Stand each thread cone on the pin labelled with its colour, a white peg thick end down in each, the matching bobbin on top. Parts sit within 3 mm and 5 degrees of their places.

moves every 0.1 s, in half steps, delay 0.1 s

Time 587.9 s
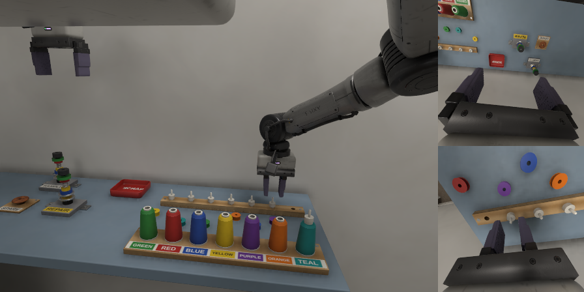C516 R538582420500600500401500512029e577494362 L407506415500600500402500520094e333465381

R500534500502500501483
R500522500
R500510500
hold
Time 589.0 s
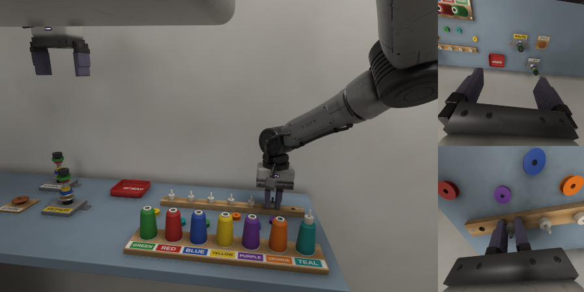C516 R537590420500600500401500512017e573499362 L407506415500600500402500520094e333465381

R500474500
R502462501
R500458496
R497454477
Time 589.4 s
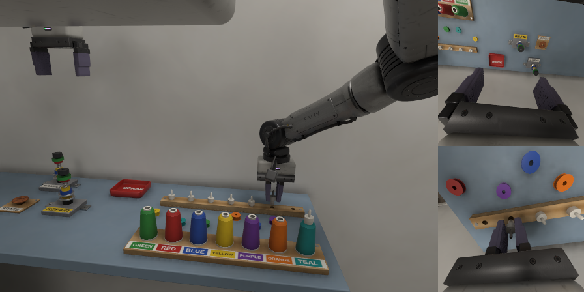C516 R537584420500600500401500512017e576496362 L407506415500600500402500520094e333465381

R496452456
R494454431
R491456416
R490460406
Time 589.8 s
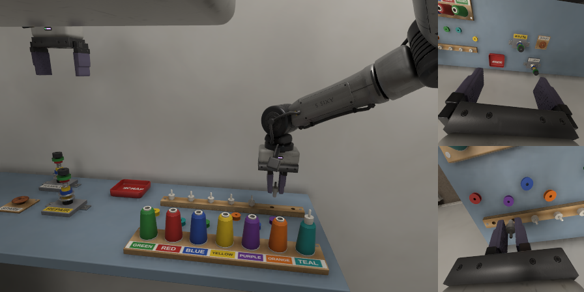C516 R536574409500600501401500512017e584490357 L407506415500600500402500520094e333465381

R490464402
R489470403
R490476406
R490484418
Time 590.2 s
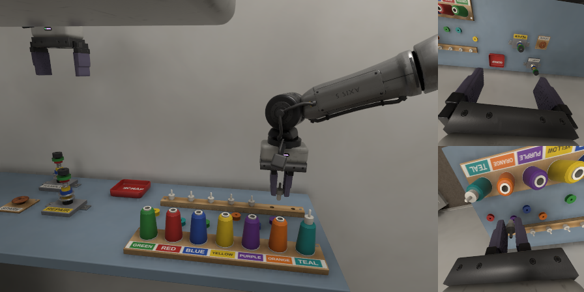C516 R534566388500600501401500512017e594486347 L407507415500600500402500520094e333465381

R492494438
R495506465
R498516483
R499514495
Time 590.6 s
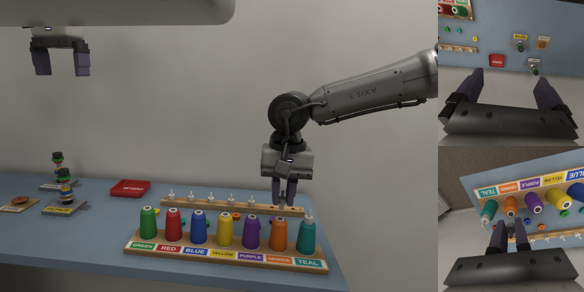C516 R532565377500600500401500512017e598486341 L407507415500600500402500520094e333465381

hold
hold
hold
hold
R500510500
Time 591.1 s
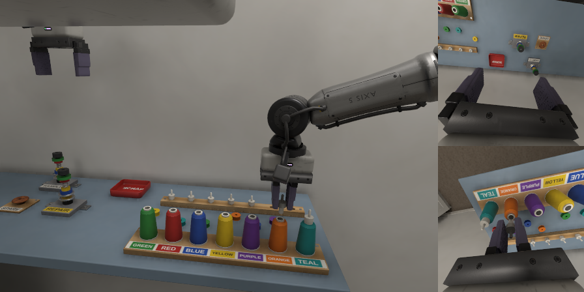C516 R532567376500600500401500512017e598487340 L407507415500600500402500520094e333465381

R500520500
R500522500e493504508
R500520500
R500518500
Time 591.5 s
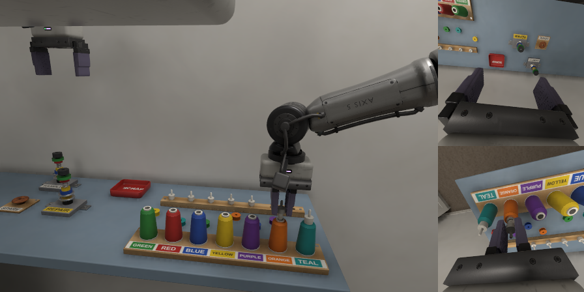C516 R532571377500600500401500512017e597488341 L407506415500600500402500520094e333465381

R500518500
R500514500
R500508500
hold
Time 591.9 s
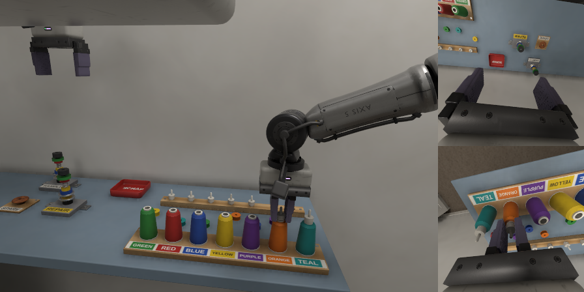C516 R532574376500600500401500512017e596490342 L407507415500600500402500520094e333465381

hold
R500500500500500500510
R500500500500500500509
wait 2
R500498500
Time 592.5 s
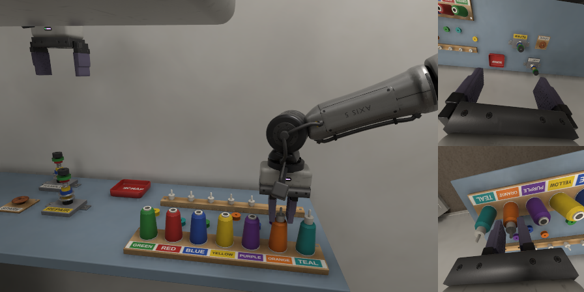C516 R532574376500600500401500512027e596490342 L407507415500600500402500520094e333465381

R499486502
R499472506
R497460526
R492460546
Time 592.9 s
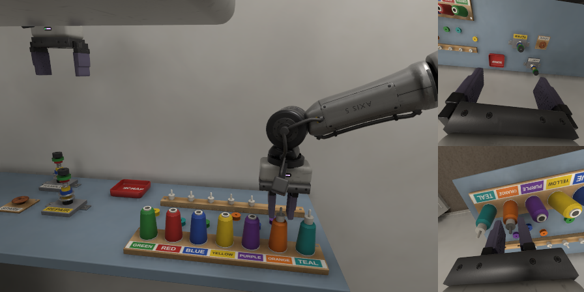C516 R532571377500600500401500512026e596489342 L407507415500600500402500520094e333465381

R486476573
R480496590498500499503
R478514601
R478526601
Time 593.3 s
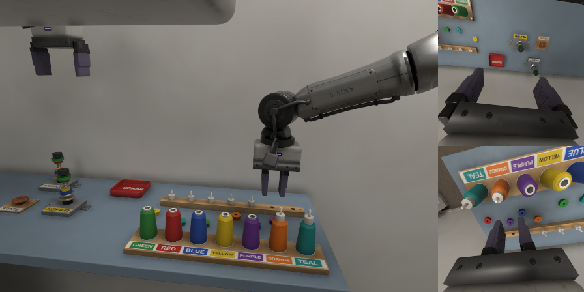C516 R529566391500600500401500512026e592487350 L407507415500600500402500520094e333465381

R480534597
R482538591
R484542579
R488542565
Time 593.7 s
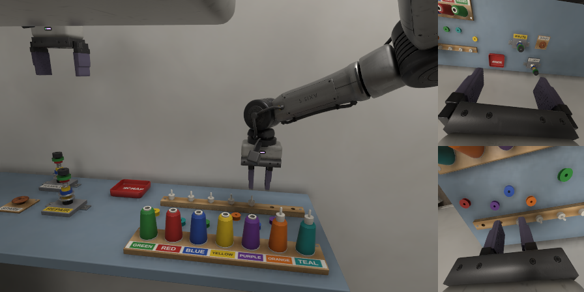C516 R525573413500600499401500512029e579491362 L407506415500600500402500520094e333465381

R494538538
R497530517
R501518503
hold
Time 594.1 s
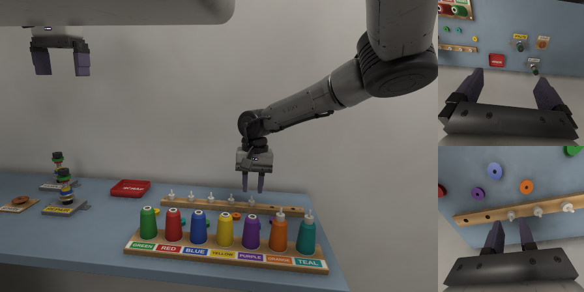C516 R523580422500600499401500512029e570495367 L407506415500600500402500520094e333465381

hold
R500500500
R500502500
R500516500
R498532499502500501500
